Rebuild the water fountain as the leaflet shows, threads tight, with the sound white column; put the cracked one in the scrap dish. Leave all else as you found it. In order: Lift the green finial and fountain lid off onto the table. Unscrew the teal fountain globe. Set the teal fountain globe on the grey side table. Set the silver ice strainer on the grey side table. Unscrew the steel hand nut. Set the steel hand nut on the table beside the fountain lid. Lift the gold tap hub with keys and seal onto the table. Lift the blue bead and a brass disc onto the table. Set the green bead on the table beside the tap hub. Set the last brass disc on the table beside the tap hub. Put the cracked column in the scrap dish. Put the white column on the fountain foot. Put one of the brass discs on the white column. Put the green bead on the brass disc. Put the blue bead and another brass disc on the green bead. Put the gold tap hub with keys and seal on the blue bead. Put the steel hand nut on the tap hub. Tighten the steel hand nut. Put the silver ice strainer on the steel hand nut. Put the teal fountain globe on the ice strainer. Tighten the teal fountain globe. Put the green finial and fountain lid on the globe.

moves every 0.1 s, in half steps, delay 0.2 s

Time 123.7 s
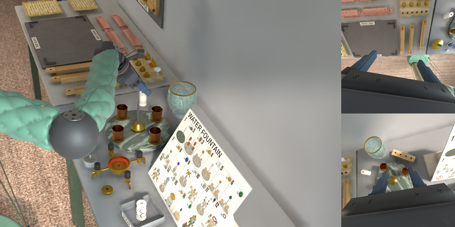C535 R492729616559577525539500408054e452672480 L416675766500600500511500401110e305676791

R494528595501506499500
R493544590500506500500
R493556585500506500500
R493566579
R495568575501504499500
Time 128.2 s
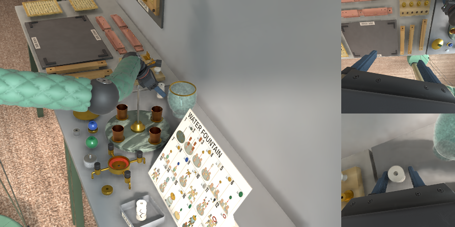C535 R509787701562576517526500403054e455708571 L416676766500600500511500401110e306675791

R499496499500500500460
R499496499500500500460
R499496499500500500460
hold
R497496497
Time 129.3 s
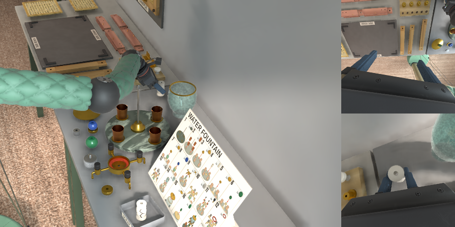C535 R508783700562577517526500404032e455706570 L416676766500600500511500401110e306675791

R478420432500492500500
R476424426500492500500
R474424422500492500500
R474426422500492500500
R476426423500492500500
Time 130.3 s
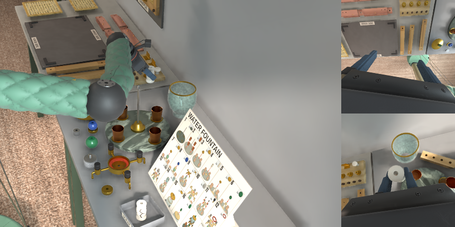C535 R496743664559576525540500408032e463682526 L416676766500600500511500401110e305676791

R474428422500490500500
R476432420500492500500
R476440420500492500500
R477474433499492501500
R481506449499494501500
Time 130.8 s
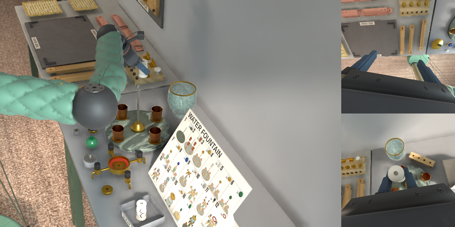C535 R489725643557576530547500412032e460670503 L416676766500600500511500401110e305676791

R489526469
R497528486
R499516496
hold
hold
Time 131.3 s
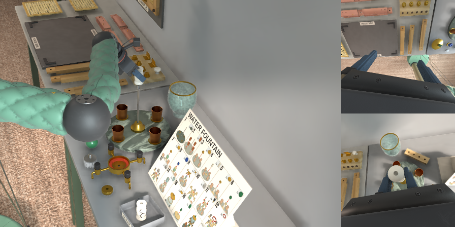C535 R487728634556577532550500413032e456671491 L416676766500600500511500401110e305676791

hold
hold
hold
R499502499
R497504500
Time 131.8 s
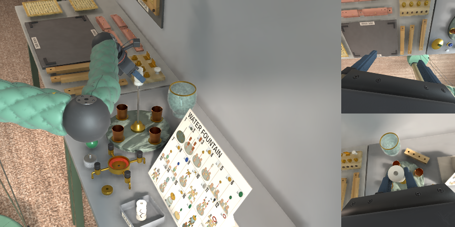C535 R486729634556577532550500413032e456671491 L416676766500600500511500401110e305676791

R497506500
R497508497
R497508497
R497508497
R497508497
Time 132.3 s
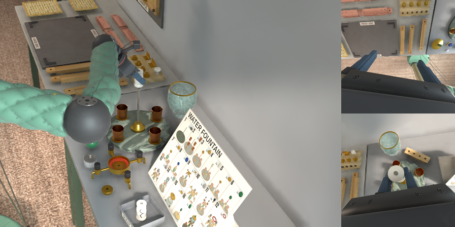C535 R486731634556577532550500413032e456672491 L416676766500600500511500401110e305676791

R497508497
R499508499
R499508499
R497506497
hold
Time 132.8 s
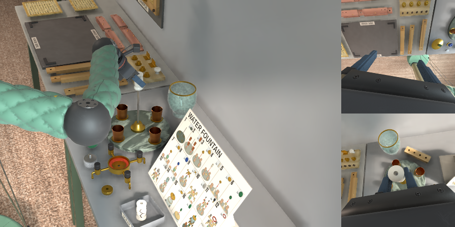C535 R486734634556577532550500413032e456674491 L416676766500600500511500401110e305676791

hold
hold
R499510499
R499528499
R499546499
R499558499
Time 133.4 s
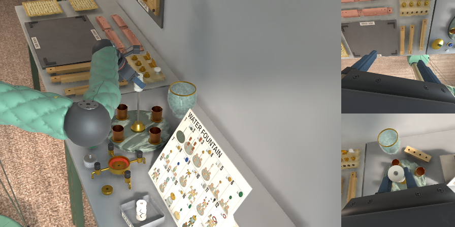C535 R486736634556577532550500413032e456676491 L416676766500600500511500401110e305676791

R497566497
R497568497
R499566499
R497566497
R497570497
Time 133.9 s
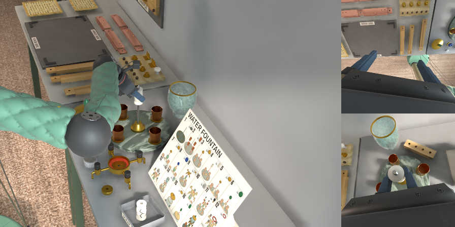C535 R486750634556577532550500413032e456686493 L416676766500600500511500401110e305676791

R499566499
R499554499
R497538497
R497526497
R499514499
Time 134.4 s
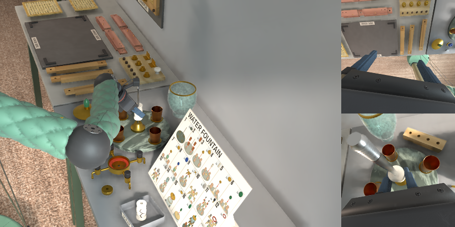C535 R487770634556577532550500413032e455697494 L416676766500600500511500401110e305676791

R499504499
hold
hold
hold
R499500499500500500522
hold
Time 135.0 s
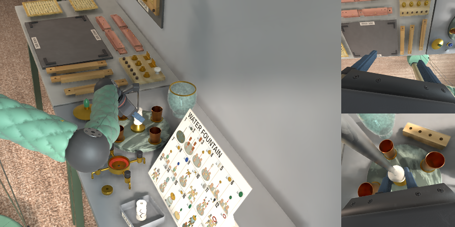C535 R486774634556577532550500413032e455700495 L416676766500600500511500401110e305676791

hold
hold
hold
hold
R494490494
R487480490
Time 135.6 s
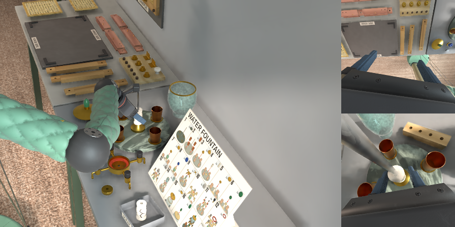C535 R486775634556577532550500413054e455700495 L416676766500600500511500401110e305676791

R475464480
R458446465501498499500
R454444444501496499500
R459460420500494500500
R469482402499492501500
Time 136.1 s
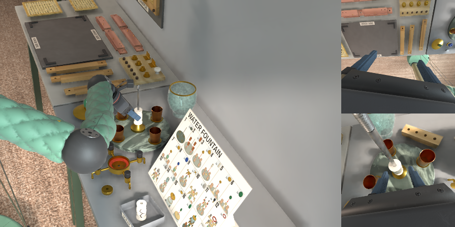C535 R481768630556576532550500414054e454696490 L416676766500600500511500401110e305676791

R476496392500490500500
R482504395500490500500
R482506392500490500500e439482397
R482504395500488500500e435478404
R480506394500488500500e428478403
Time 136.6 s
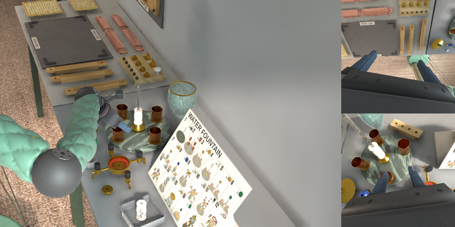C535 R473764603553576537558500418054e442691463 L416675765500600500511500401110e305676791

R479508392501490501500e419482403
R479504392501490501500e415480410
R480504394500490500500e415476418
R483510394499490501500
R484518401499490501500
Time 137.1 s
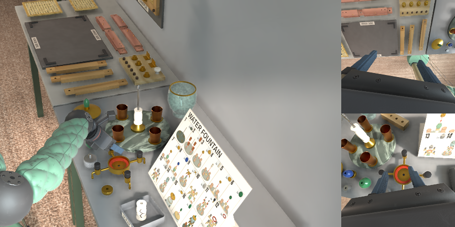C535 R467765575549576543566500425054e420685436 L416675766500600500511500401110e305676791

R484530409500490500500
R486538428500492500500
R491532453
R496520476
R499508490
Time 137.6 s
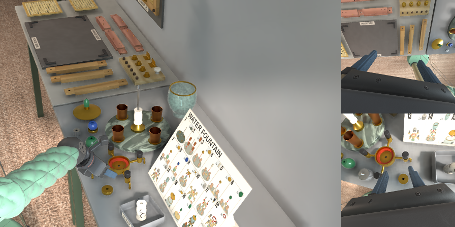C535 R464772553545576546571500430054e397682419 L416675766500600500511500401110e305676791

hold
hold
hold
R497512500
R500528500
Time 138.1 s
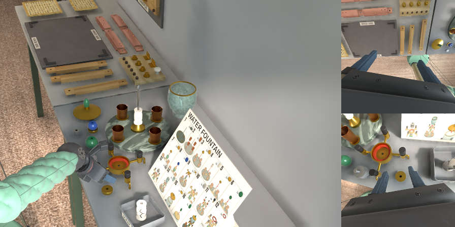C535 R463775550545577546572500430054e394683417 L416676766500600500511500401110e306676791

R500548500e524518516
R499560499
R499554499
R499538499
R499516499
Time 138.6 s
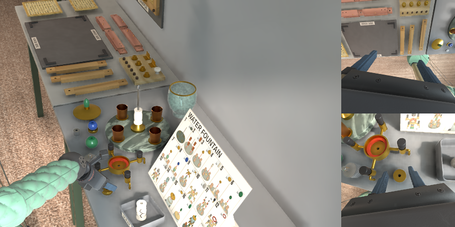C535 R463786551545577546572500430054e397687419 L416676766500600500511500401110e305676791

hold
hold
R497498497500498500460
R499498499500498500460
R500498497500500500460
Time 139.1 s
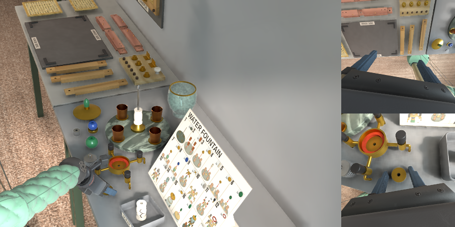C535 R463790551545577546572500430054e398690420 L416676766500600500511500401110e305676791

R499498499500500500490
R497496497501500499490
R499484499501500499490
R499466501
R503442514500502500500
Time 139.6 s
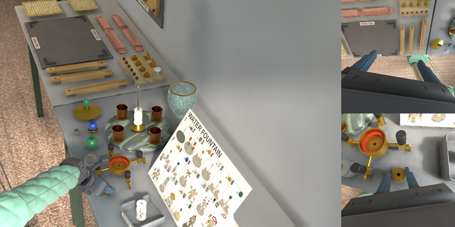C535 R463790551545577546572500431037e398690420 L416676766500600500511500401110e305676791

R507424530500504500500e525474515
R512416553500506500500e548472529
R515424567500506500500
R519430577500506500500
R519434579500508500500
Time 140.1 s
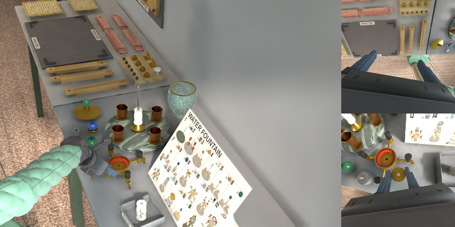C535 R465774557546576545570500429037e402684422 L416675766500600500511500401110e305676791

R521434582501508499500
R521436582501508499500e581482575
R519440582500508500500e579478576
R519436582500508500500e577474582
R519438582500508500500
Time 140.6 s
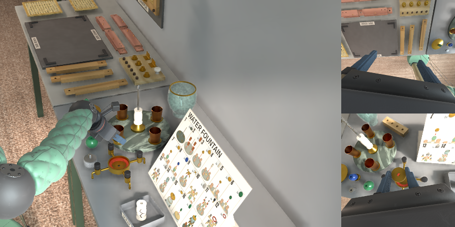C535 R472756581549577541564500423037e421680437 L416676766500600500511500401110e305676791

R520436584501508499500
R521438582501508499500
R520436581501508499500
R520438581500508500500e555468591
R519438582500508500500e552464597
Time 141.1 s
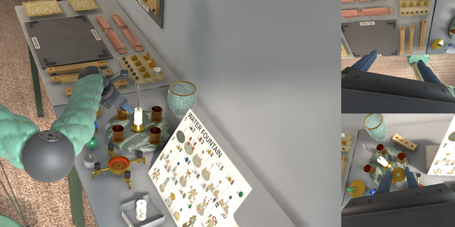C535 R478740604552577538558500419037e439674458 L416676766500600500511500401110e305676791

R520440584501508499500e547468597
R520450584501508499500
R517478575500508500500
R513508560500506500500
R507524533
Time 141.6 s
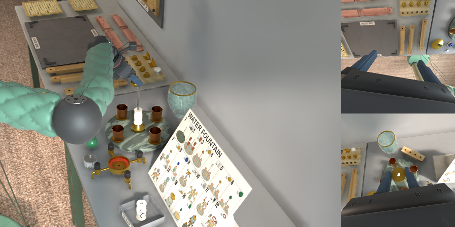C535 R484726627555577534552500415037e452665481 L416676766500600500511500401110e305676791

R501526510
R497516497501500499500
hold
hold
hold
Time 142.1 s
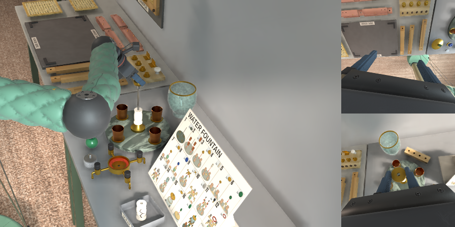C535 R486732634556576532550500414037e456668491 L416675765500600500511500401110e305676791

hold
hold
R499498496
R497502497
R497506497
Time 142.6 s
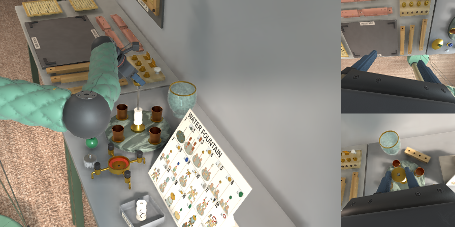C535 R486732634556576532550500414037e456668491 L416676766500600500511500401110e305676791

R499508499
R499508499
R499506499
R497508497
R497508497
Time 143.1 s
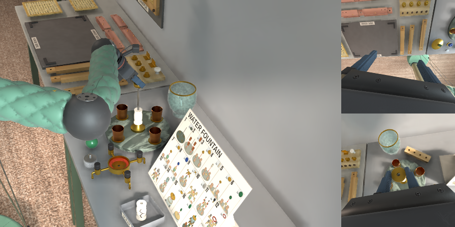C535 R486734634556576532550500414037e456670491 L416676766500600500511500401110e305676791

R497510497
R499508499
R497508497
hold
hold
